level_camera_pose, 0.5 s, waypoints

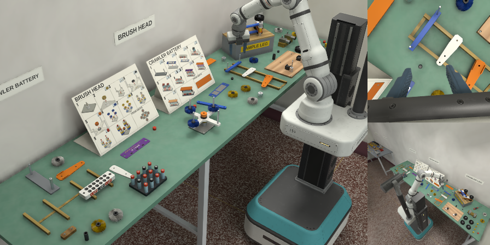R 287 1075 2175, 6 97 24, 99 -8 8, 61. Base. Camera 1239, 0 58 82, 100 0 0
R572769794506597524599492508061 B500500500

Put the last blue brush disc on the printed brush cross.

R598780835518594529586499449061
